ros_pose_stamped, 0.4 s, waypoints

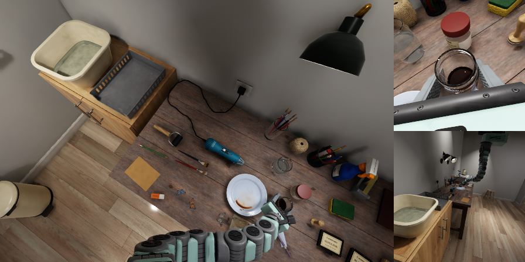R 476 -303 801, 67 -31 -67, -42 -91 0, 66. Base. Camera 268 28 1729, 31 18 -93, 51 -86 0
pose: {position: {x: 0.4758, y: -0.3028, z: 0.8008}, orientation: {x: 0.892, y: -0.199, z: 0.397, w: 0.087}}
gripper: {position: 0.0664}
base: {forward: 0.0000, left: 0.0000, turn_left: 0.000}

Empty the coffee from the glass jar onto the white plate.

pose: {position: {x: 0.4757, y: -0.3032, z: 0.8465}, orientation: {x: 0.894, y: -0.197, z: 0.394, w: 0.086}}
gripper: {position: 0.0566}
